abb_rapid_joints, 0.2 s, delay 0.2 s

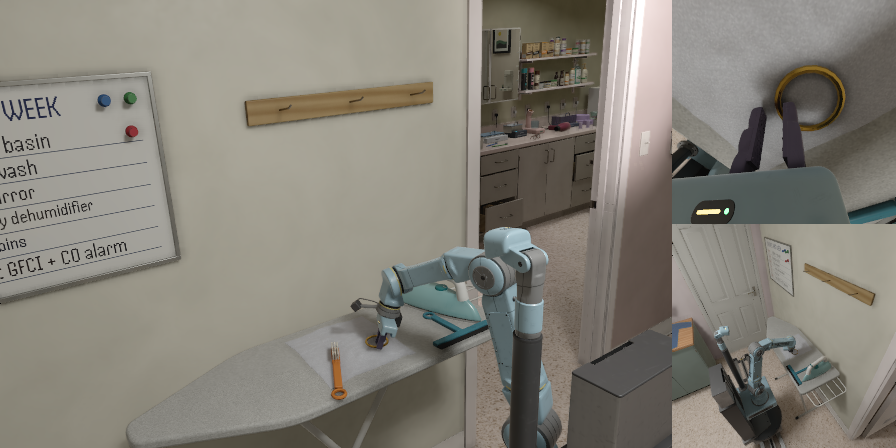R joints -20 9 -9 107 2 63 103, 490 137 901, 15 27 -95, 87 -48 0, 20. Torso joints 288. Camera -638 924 1688, 82 -49 -30, -53 -85 -7
MoveAbsJ [-20.1,9.4,-9.1,107.1,1.7,62.6,103.5], vmax, fine, tool0;
g_MoveTo 19.8;
Set_torso [287.5];

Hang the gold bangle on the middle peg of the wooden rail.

MoveAbsJ [-19.9,10.0,-9.0,108.3,2.8,60.8,103.3], vmax, fine, tool0;
